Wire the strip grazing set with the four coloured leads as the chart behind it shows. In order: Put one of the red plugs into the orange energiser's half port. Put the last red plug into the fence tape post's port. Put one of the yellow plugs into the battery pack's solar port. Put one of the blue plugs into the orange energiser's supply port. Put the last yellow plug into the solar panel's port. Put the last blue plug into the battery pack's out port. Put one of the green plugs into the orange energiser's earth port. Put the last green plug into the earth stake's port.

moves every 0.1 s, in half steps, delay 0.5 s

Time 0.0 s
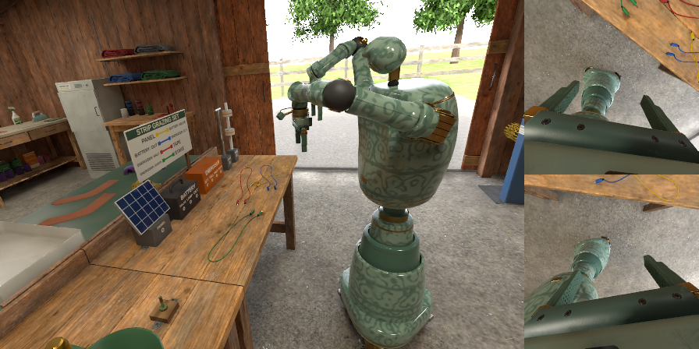C523 R563572587499600500492500600110e622495623 L533587520500600500492500600110e554527451

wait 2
L504500502503498498500
L508500504508494494500
L512500503514488489500e496510482
R502498499 L516500505518484484500e499508473
L522496508524480479500e499514463
L524492512527474473500e498520458
L525486513531466468500e499526453
L525476516536460462500e501532443
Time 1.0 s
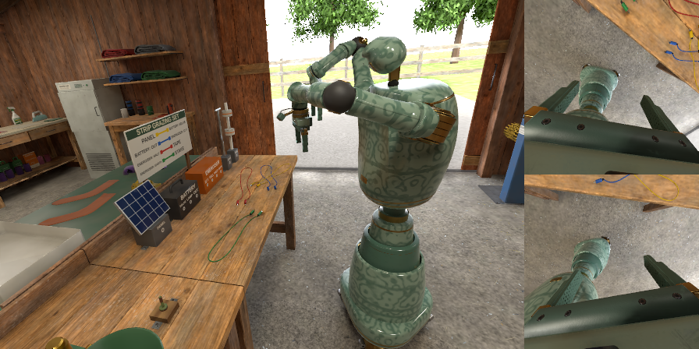C523 R563572587499600500492500600110e622495623 L535587521504600506487495599110e553529448

L522468516540456456500e504536436
L518456514542450450500e510536431
L509442508543444441500e515542428
L496430501544440436500e522544422
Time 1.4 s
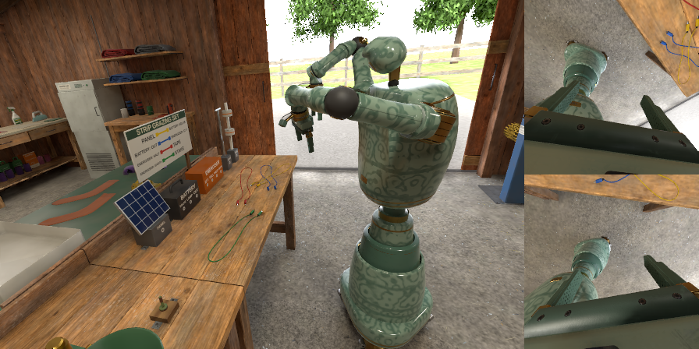C523 R563572587499600500492500600110e622495623 L539585523519594528466480592110e553533440

L481422492545436427500e528544422
L464418477546434419500e535546422
L445416459545432412500e544550420
L426420438546430403500e554554417
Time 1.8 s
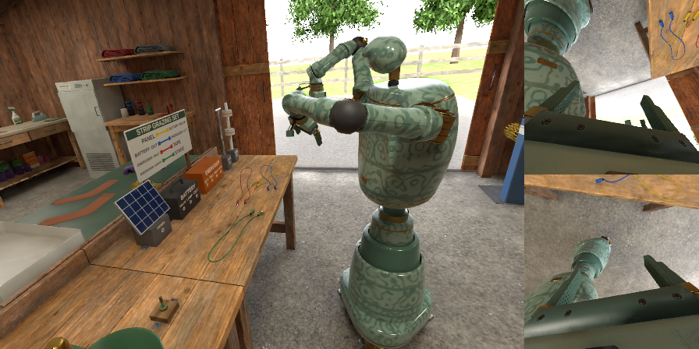C523 R563572587499600500492500600110e622495623 L543576526532570563427475564110e555540426

L412432416548430396500e562550421
L402452394548432392500
L400474372551432389500
L404502354552434388500
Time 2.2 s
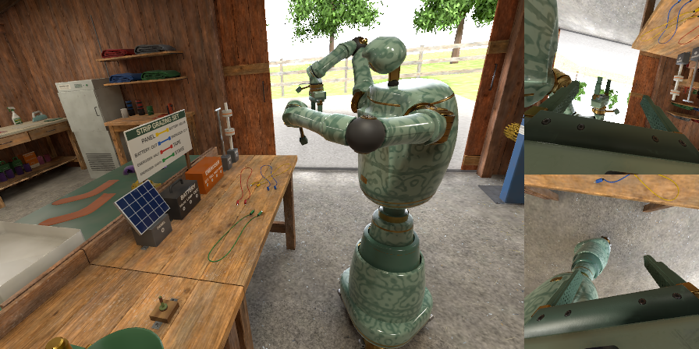C523 R563572587499600500492500600110e622495623 L535559521520527594402514517110e563550409

L414530341554436387500
L431556330557436387500
L456580326558436389500
L482600331556436393500
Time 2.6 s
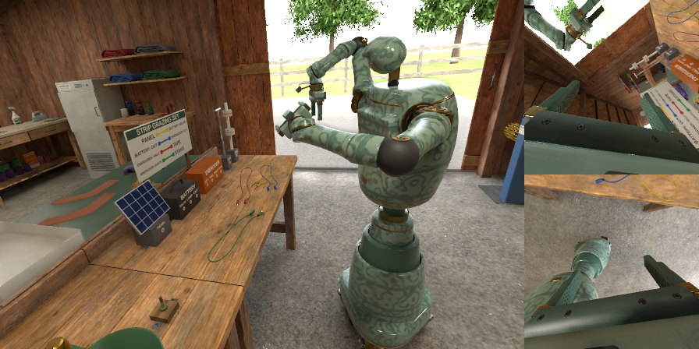C523 R563572587499600500492500600110e622495623 L515549499474491596441581492110e578559393

L511612339552436398500
L538614351547436407500
L559610360538438415500
L576600370525442422500
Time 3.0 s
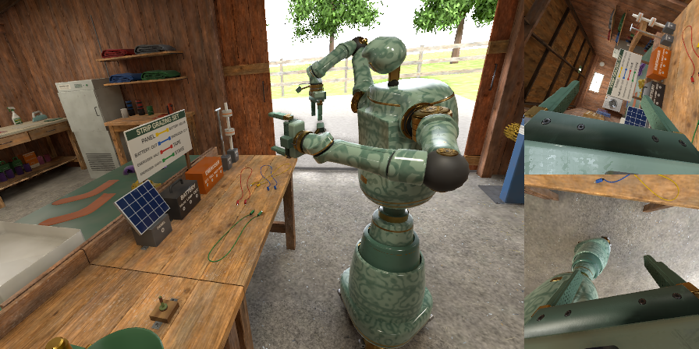C523 R563572587499600500492500600110e622495623 L501560463427498568518596522110e598562381

L590588381516448429500
Re499500498 L598576395508456435500e567474501
L605562413504462441500
L607546429503468445500
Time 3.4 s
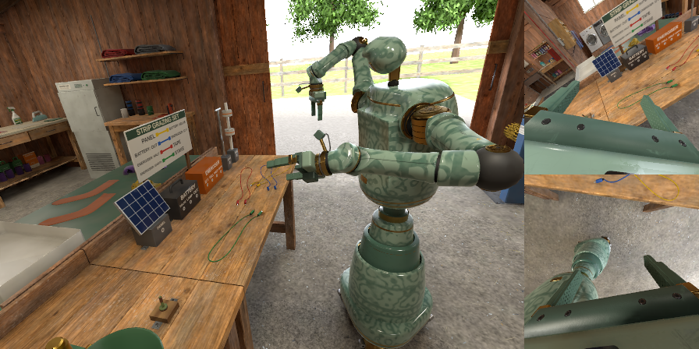C523 R563572587499600500492500600110e622495623 L508583431414536535550552569110e619559377

L605532443502474450500
L602524456503480455500
L592516469503484462500
L581510477503486465500
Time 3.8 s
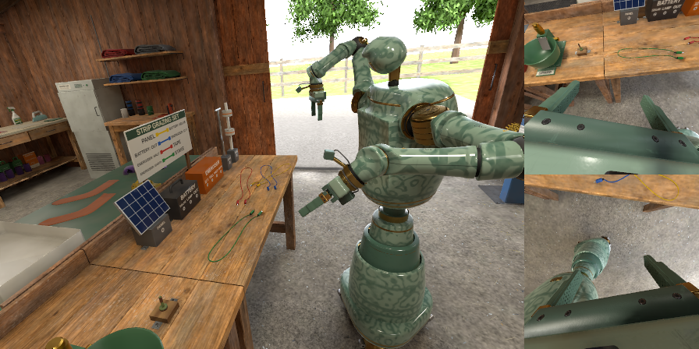C523 R563572587499600500492500600110e622495623 L529600408432572513540522589110e634553377

L569506484502488470500
L555502490503492478500
L542500492502494483500
L529498495501496489500
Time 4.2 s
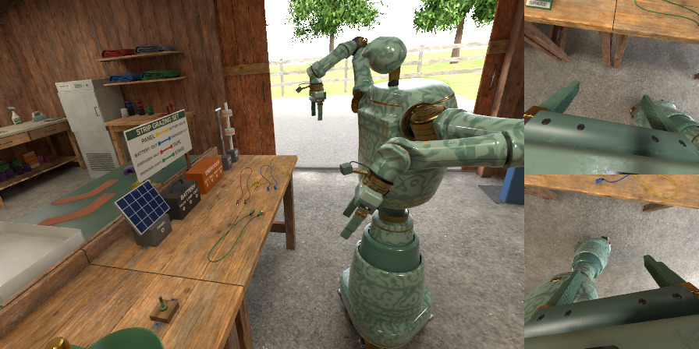C523 R563572587499600500492500600110e622495623 L551606399457590506529508595110e644547379

L516498498
L504500499500500497500
L500500500
hold
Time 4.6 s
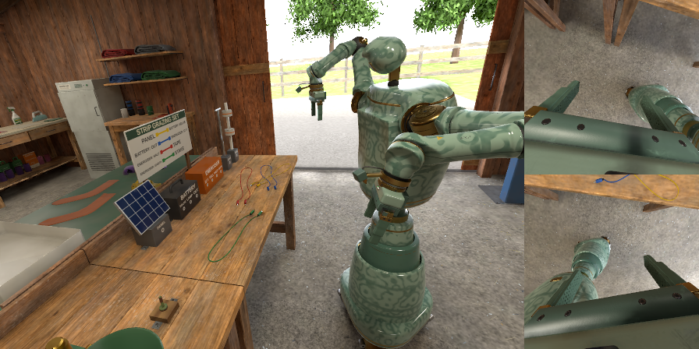C523 R563572587499600500492500600110e622495623 L564606396473596506523501597110e649543381

hold
R489512496497492502460e480516520
R476526488495484504460e456534542
R461540482493478508460e436550555
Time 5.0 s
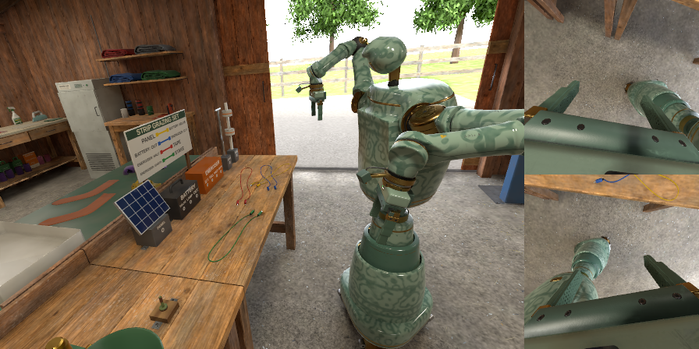C523 R563572587499600500492500600110e622495623 L566606396476597506522500598110e649543381

R453548479492472509460e430554550
R453550476490468510460e433550537
R456552473490468510500e440544527
R461552472490468513500
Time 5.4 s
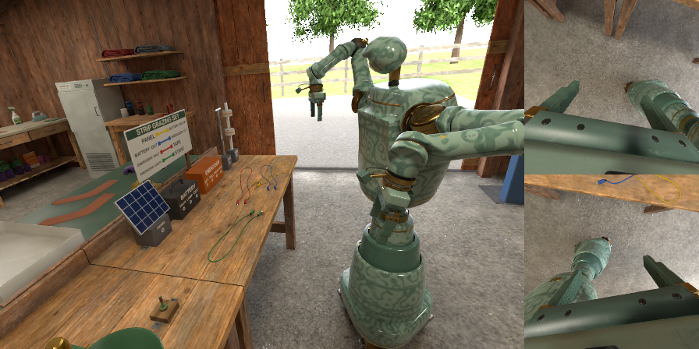C523 R560574586498600499486501599077e617498627 L566606396476597506522500598110e649543381

R462554471490468513500
R465554471490466510500
R468554472490466510500
R469552471489468511500
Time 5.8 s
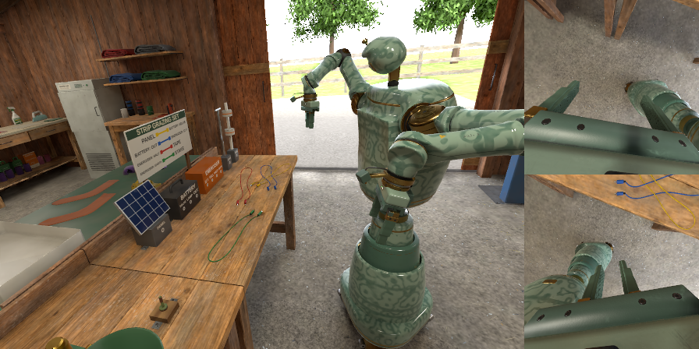C523 R550585580493599491464506593028e602509635 L565606396476597506522500598110e649543381

R471552472490468513500
R471552472490466513500
R472552471490466510500
R472554471490466510500
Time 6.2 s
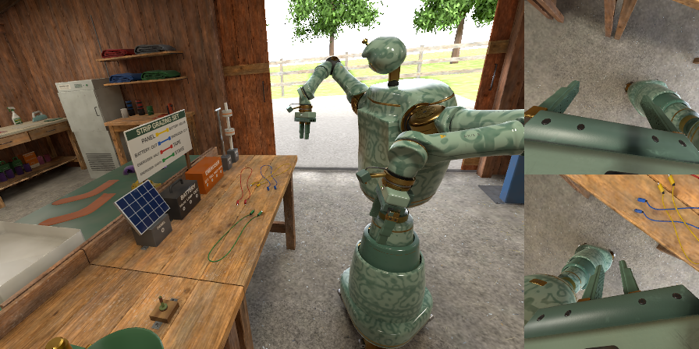C523 R543597574489598481442509581028e591517637 L565606396476597506522500598110e649543381

R472554471490466513500
R473552473490466513500
R475552471490466510500
R475552471490466510500
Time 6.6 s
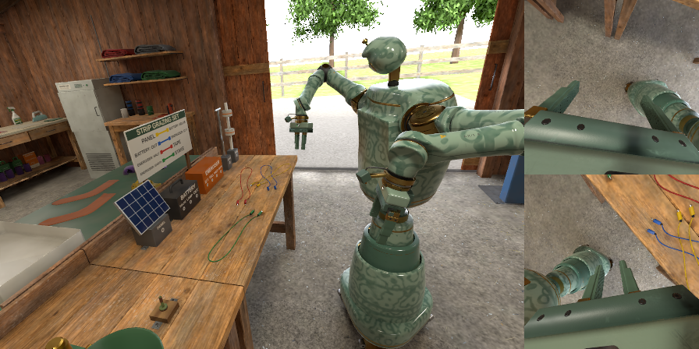C523 R537608567488595471423509563028e581526637 L566606396476597506522500598110e649543381

R475554471490466510500e457532478
R475550474490468510500e459524474
R479544476490472510500e464528477
R482536481493476508500e472524481 Le502506499
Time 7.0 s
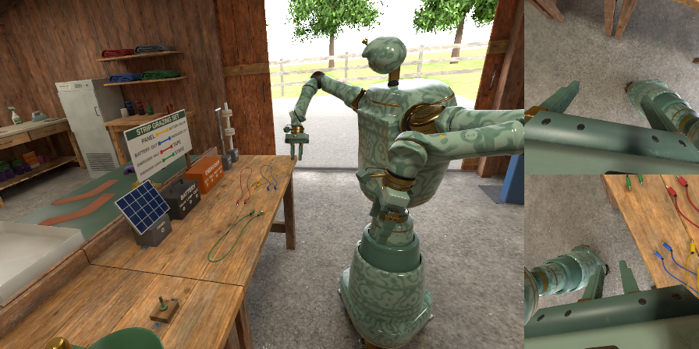C523 R531619561489592461409507542028e572534635 L566606396476597506522500598110e649543381

R487524487495484506500e480520488
R495514494498492504500e491512495
Re499500498
hold
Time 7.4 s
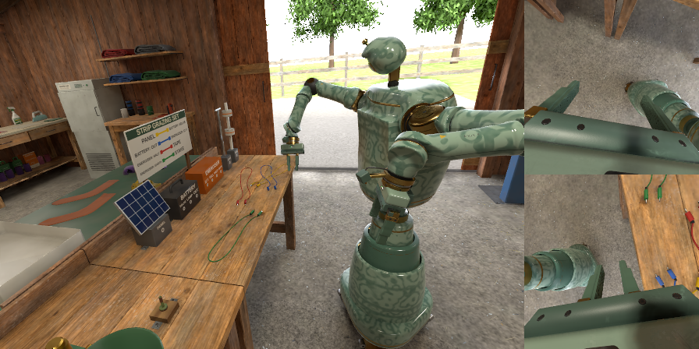C523 R525630555493588453402503519028e564541630 L565606396476597506522500598110e649542381

hold
hold
B502499501
B505498502
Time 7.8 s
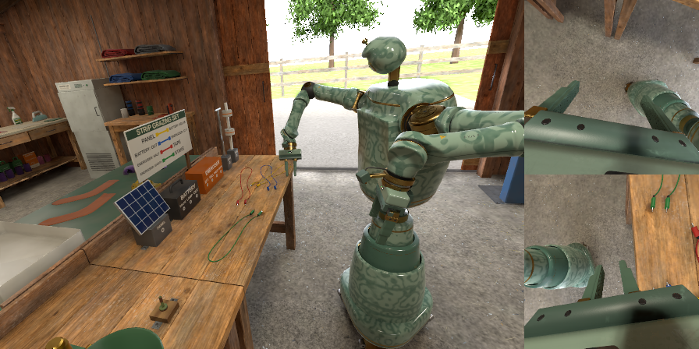C523 R524634553494587450401500512028e561543628 L565606396476597506522500598110e649543381

B509496503
B512495504
B516494505
B519492506
B521491508
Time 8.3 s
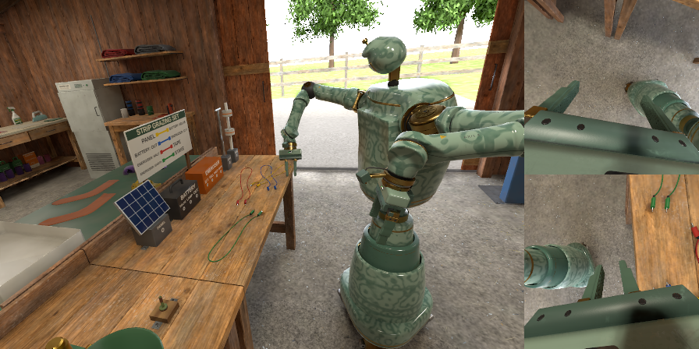C523 R523633553494587450401500512028e560543628 L565606396476597506522500598110e649543381

B524490509
B527489509
B529488510
B530488510
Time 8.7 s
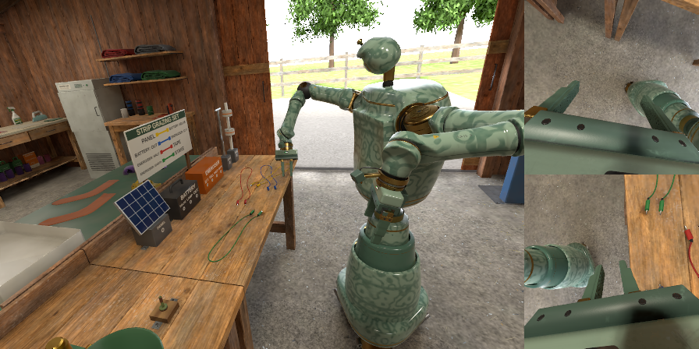C523 R517633553495587450401500510028e551543629 L561606397476597505521500598110e644543383

B532487511
B532487511
B532487511
B533486511
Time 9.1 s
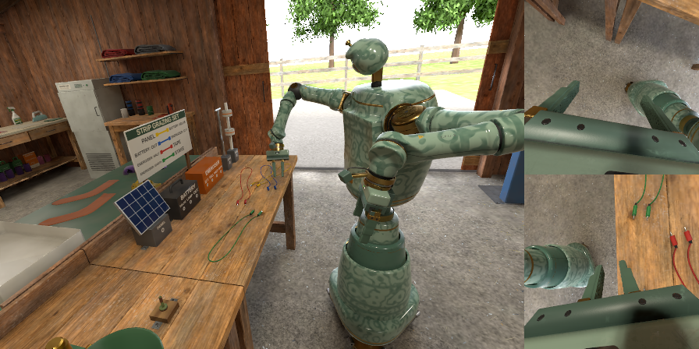C523 R505633554496587450400500508028e537543630 L553606399476597505518500598110e636543387

B532487511
B531487511
B530488510
B528489510
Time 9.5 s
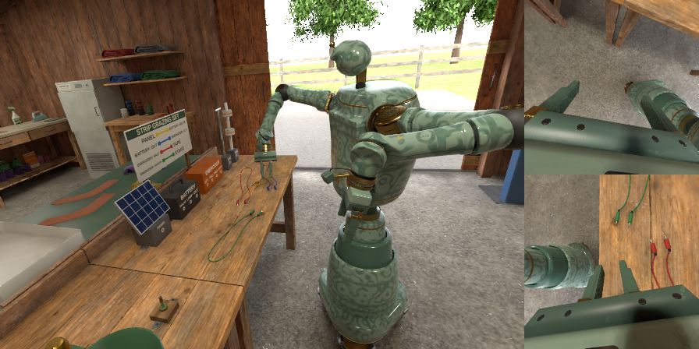C523 R490634554498587450400500504028e519543632 L543606400476597504515500599110e626543392

B526489509
B523490508
B521492507
B518493506
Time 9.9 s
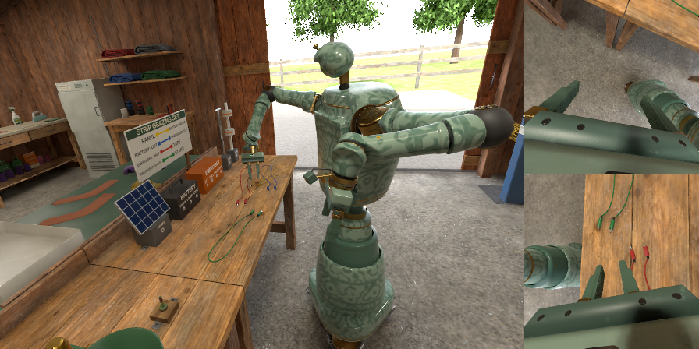C523 R474634553500587450400500501028e501543632 L532606402475597503512500599110e616543396

B514494505
B510495504
B507497503
B504498501
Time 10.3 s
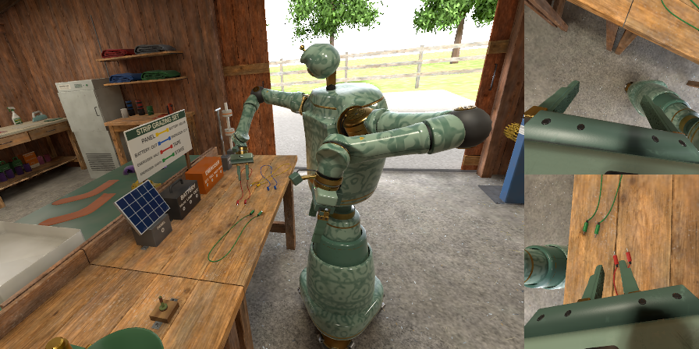C523 R462634553501587450400500498028e488543632 L524606403475597502509500600110e608543399

hold
hold
hold
R500502500 L500502500
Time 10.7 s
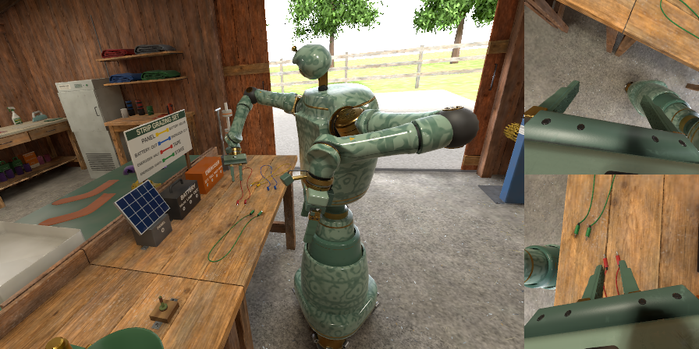C523 R456634552502587450400500497028e481543632 L520606403475597502508500600110e605543400

R500514500e498514501 L500512500e492476506
R500530500e494530502 L500530500e484458512
R500542500e491540502 L500542500e477460516
R500544500e490540500 L500544500500500500500e475468517
